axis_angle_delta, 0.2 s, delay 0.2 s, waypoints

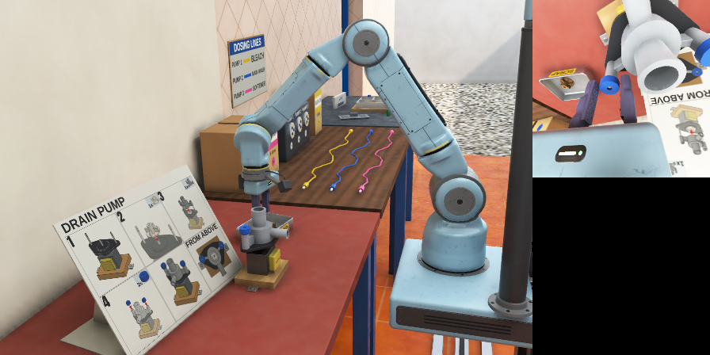R 516 107 152, 0 0 -100, 18 98 0, 33. Base. Camera 51 1283 643, 33 -89 -30, -94 -33 -5

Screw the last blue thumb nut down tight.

position: -1.2 -0.5 0.0; rotation: 0.00 -0.01 1.00 53.1; gripper: 3.4
base: 0.0 0.1 0.0
